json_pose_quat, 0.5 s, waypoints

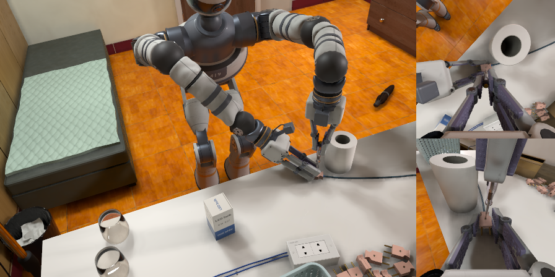R 590 140 26, 51 68 -52, 83 -54 11, 25. L 598 152 122, 1 0 -100, 64 77 0, 10. Camera 1192 -226 766, -74 11 -66, 24 97 -11
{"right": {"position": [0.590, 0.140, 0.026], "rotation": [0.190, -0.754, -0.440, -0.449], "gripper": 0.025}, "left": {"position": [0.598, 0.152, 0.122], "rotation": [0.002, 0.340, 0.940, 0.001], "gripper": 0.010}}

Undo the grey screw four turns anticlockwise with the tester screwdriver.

{"right": {"position": [0.589, 0.141, 0.025], "rotation": [0.193, -0.756, -0.439, -0.446], "gripper": 0.000}, "left": {"position": [0.598, 0.153, 0.126], "rotation": [0.002, 0.603, 0.798, 0.000], "gripper": 0.000}}
